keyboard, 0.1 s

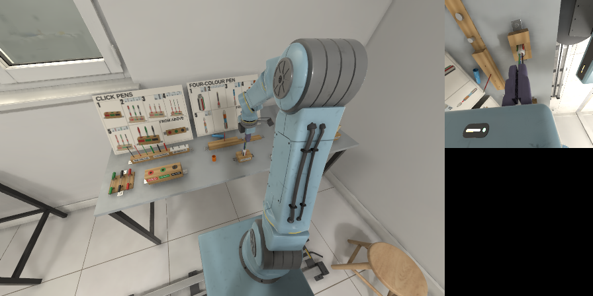R 117 475 501, 7 100 1, 28 -1 -96, 2. Camera 610, 0 73 68, 100 0 0

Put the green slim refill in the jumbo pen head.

> f2 w1 x2
